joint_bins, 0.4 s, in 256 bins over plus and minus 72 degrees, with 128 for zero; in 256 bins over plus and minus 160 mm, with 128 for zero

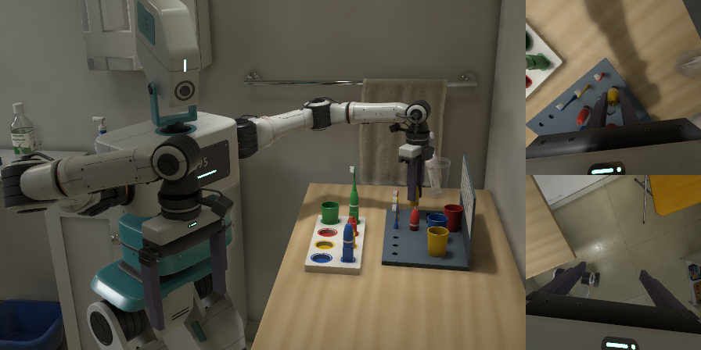R joints 127 49 -110 77 -69 103 -154, 497 -353 250, 0 0 -100, 0 -100 0, 128. L joints 94 88 -88 70 -92 95 -18, 360 661 78, 0 0 -100, 0 100 0, 26. Torso joints 284. Base. Camera 1215 -937 816, -64 69 -35, 74 67 -4

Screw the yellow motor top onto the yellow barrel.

128 128 128 128 128 128 128 255 134 132 139 153 129 146 164 39 128 128 128 128
